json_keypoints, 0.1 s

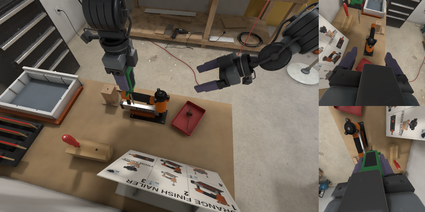R 428 -38 1184, -1 0 -100, 100 1 -1, 46. L 336 195 1148, 0 -81 -58, -100 -1 0, 84. Base. Camera 717 141 1544, -51 -13 -85, -22 98 -2
{"right": {"points": [428.3, -38.0, 1304.3, 394.5, -38.6, 1184.5, 460.6, -37.8, 1184.1]}, "left": {"points": [335.5, 292.6, 1218.1, 283.9, 194.7, 1148.3, 388.2, 195.4, 1148.1]}, "base": [0.0, 0.0, 0.000]}

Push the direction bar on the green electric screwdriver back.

{"right": {"points": [473.7, -67.0, 1298.3, 445.6, -67.8, 1178.3, 501.9, -67.1, 1178.3]}, "left": {"points": [335.1, 303.7, 1218.2, 282.7, 205.8, 1149.1, 387.0, 205.5, 1149.1]}, "base": [-0.1, -0.2, 0.000]}
